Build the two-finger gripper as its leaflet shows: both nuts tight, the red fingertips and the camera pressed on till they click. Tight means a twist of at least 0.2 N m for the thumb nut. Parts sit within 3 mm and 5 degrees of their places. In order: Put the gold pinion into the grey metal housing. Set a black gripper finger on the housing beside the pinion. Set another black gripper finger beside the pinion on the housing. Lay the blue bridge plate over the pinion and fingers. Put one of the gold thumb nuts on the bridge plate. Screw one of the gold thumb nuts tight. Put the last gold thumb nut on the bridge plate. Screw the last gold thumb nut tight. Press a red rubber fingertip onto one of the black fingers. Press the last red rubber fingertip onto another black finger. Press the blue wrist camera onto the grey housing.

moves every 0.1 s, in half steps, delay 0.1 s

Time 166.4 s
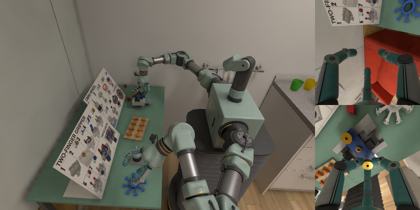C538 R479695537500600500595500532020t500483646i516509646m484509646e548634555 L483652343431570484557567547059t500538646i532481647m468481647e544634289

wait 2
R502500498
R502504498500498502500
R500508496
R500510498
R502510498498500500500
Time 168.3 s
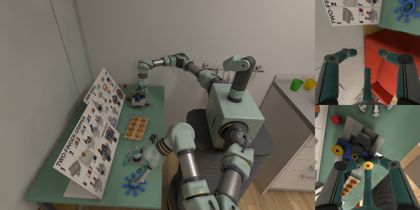C538 R479700537499600499599501484020t500483646i518508647m485510646e548638556 L483652343431570484557567547059t500538646i532481647m468481647e544634289

hold
hold
Rt500507497i488497496m507492496
R502498498500500500500
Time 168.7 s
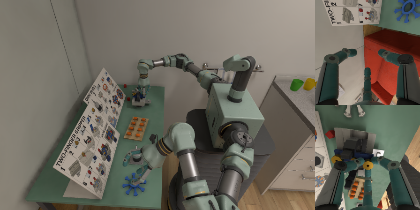C538 R479700537499600500591501459020t500483646i518508647m485510646e548639556 L483652343431570484557567547059t500538646i532481647m468481647e544634289

hold
Rt500508497i487495495m509493495
Rt500507497i490496496m508495496
Rt500502499i497498499m503498499
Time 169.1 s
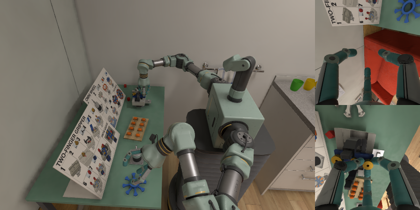C538 R479700537499600500591501458020t500483646i517510647m484509646e548639556 L483652343431570484557567547059t500538646i532481647m468481647e544634289

R502500498t500499500i501500500m500501500
Rt500498500i502501500m498501500
Rt500497500i503502500m497502500
hold
Rm499501500
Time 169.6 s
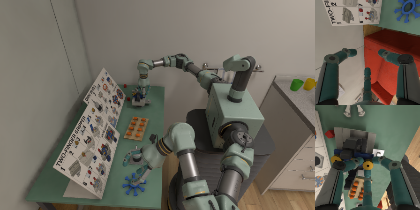C538 R479701536499600500591501459026t500480647i520511647m482510646e548639556 L483652343431570484557567547059t500538646i532481647m468481647e544634289

Rt500499500m499500500
R504492500t500499500i500500499
R504478500i499500499m499500500
R504464500502500498500e494478494
R504466500e489476493
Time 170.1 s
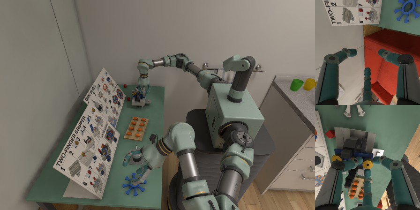C538 R479699537499600500591501459029t500478647i520511646m481511646e548639556 L483652343431570484557567547059t500538646i532481647m468481647e544634289

hold
hold
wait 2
Rt500509500i493496500m507496500
Rt500512500i490494500m510494500
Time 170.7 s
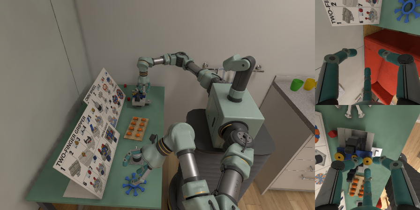C538 R479696537500600500591500459029t500478647i520511646m481511646e548635555 L483652343431570484557567547059t500538646i532481647m468481647e544634289

Rt500508500i490494500m510495500
Rt500504498i495497498m505497498
Rt500502500i497499500m503499500
Rt500503499i497499499m503498499
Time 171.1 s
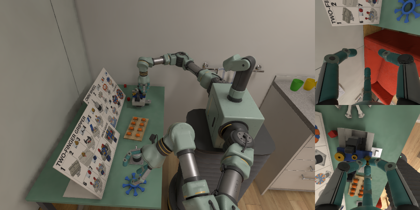C538 R479696537500600501591500459007t500488646i510506646m490506646e548635555 L483652343431570484557567547059t500538646i532481647m468481647e544634289

Rt500506498i494496497m506496497
Rt500499500i501500500m499500500
R502498500t500499501i501500501m499501501
R502502500
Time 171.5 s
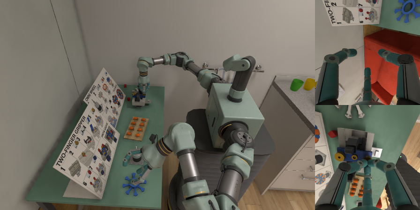C538 R479696537500600501591500459001t500491645i507504645m493504645e548635555 L483652343431570484557567547059t500538646i532481647m468481647e544634289

R502506500500516500500
R502508500500542500500
R502508500500576500500
R502508500500604500500t500499500
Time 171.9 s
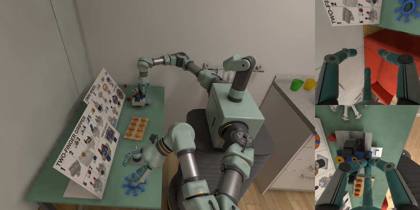C538 R479696537500600500584501445003t500491646i509505646m492506646e548636555 L483652343431570484557567547059t500538646i532481647m468481647e544634289

R502508502500624500500i500501500m499499500
R502508502500632500500
R504508502498636500500m498499501
R504506502498636500500t500499501i500502501
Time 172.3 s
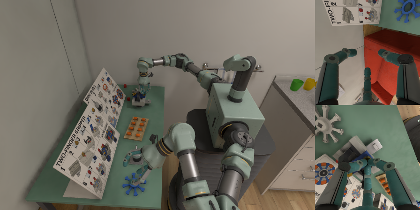C538 R479697537500600501524501403004t500490646i509504646m492505646e547639555 L483652343431570484557567547059t500538646i532481647m468481647e544634289

R504506502498636498500
R504506500500634498500i500502501
R504508500500636498500m498499501
R504508500500636498500
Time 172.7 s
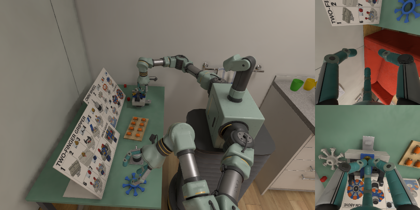C538 R479696537500600500444500417003t500490646i509505646m492505646e547642555 L483652343431570484557567547059t500538646i532481647m468481647e544634289

R504508500500626498500i500502501m498499501
R504508500500606498500
R504508500500576500500m497499501
R504508500500542500500t500498501i501502501
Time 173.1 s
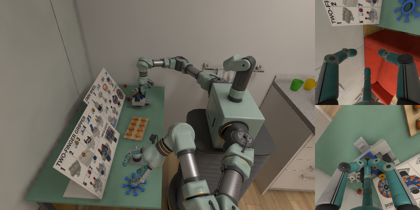C538 R479696537500600500405500470003t500490646i508505646m492505646e547645555 L483652343431570484557567547059t500538646i532481647m468481647e544634289

hold
hold
hold
R504500500500472498500i502502501
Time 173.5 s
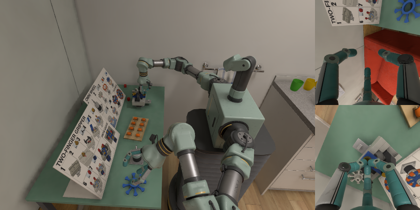C538 R479696537500600500401500488003t500490646i508505646m491505646e547645555 L483652343431570484557567547059t500538646i532481647m468481647e544634289

R504494500500440498500
R504492500500402498500
R504492500500378500500m499500501
R504494500500366500500t500501500i500499500m501501500
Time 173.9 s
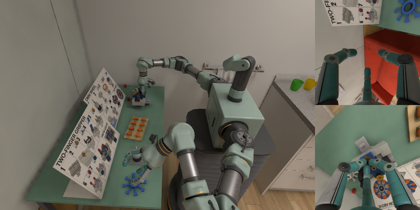C538 R479696537501600500409501458007t500489647i509507647m489504647e547644555 L483652343431571484557567547059t500538646i532481647m468481647e544634289

R504496500500362500500m502501499
R502498500500362500500t500501499
R500496500500362500500
R502498498500362500500
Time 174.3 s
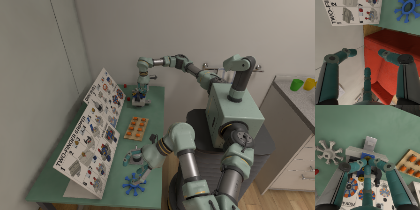C538 R479696537500600500481501402005t500490647i509506647m491505647e547641555 L483652343431570484557567547059t500538646i532481647m468481647e544634289

R502496498500362500500e496480496
R504498498500362500500
R502496500500362500500
R502496500500362500500
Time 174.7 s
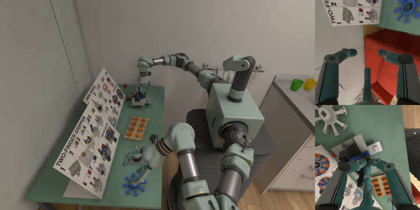C538 R479696537500600500562500422005t500490646i509506647m491505646e548637555 L483652343431570484557567547059t500538646i532481647m468481647e544634289

R502496500500362500500
R502498500500362500500
R502498500500362500500
R502498500500360500500
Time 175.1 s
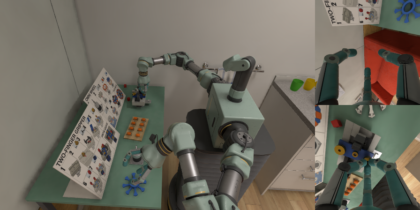C538 R479696537500600500600500497005t500490646i509506647m491505646e548635555 L483652343431570484557567547059t500538646i532481647m468481647e544634289

R502496498500360500500
R502496500500362500500
R502498500500366500500
R502500500500382500500
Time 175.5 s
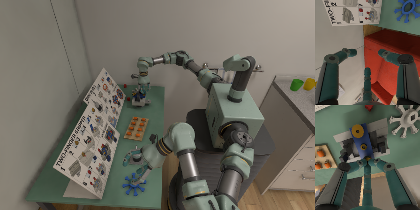C538 R479696537500600500567500574005t500490646i509506647m491505646e548633555 L483652343431570484557567547059t500538646i532481647m468481647e544634289

R504502498500408500500
R502506498500470500500
R502510500500532500500
R502510500500588500500
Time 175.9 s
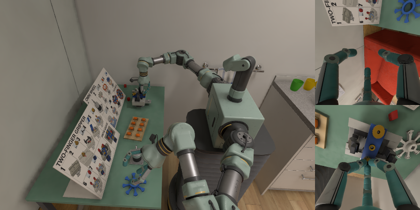C538 R479696537500600500526500597005t500490646i509506647m491505646e548632555 L483652343431570484557567547059t500538646i532481647m468481647e544634289

R504510500500620500500i500499500
R504508500498636500500e494510498
R504508500498640500500t500500501
R504508500498640498500m499499501
